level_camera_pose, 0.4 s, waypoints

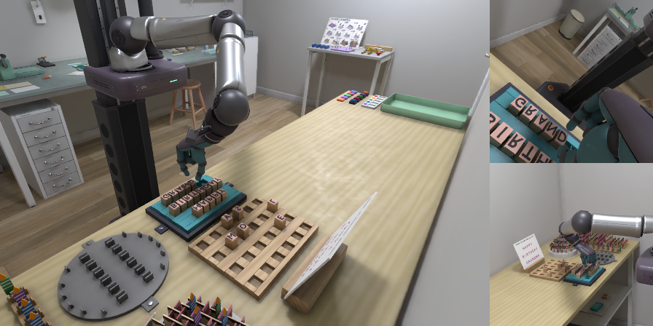R -130 425 655, -1 100 1, -84 -2 54, 12, tips 15 28 124, 16 66 125, 7 44 66, -10 41 59, -22 41 53. Camera 503, 1 51 86, 100 -2 0
R467606414499600501416498554012t500500500i500500500m500500500r500500500l500500500

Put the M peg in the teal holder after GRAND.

R473606404498600499400498497013t500499500i500501500m499499507r500500504l501499505
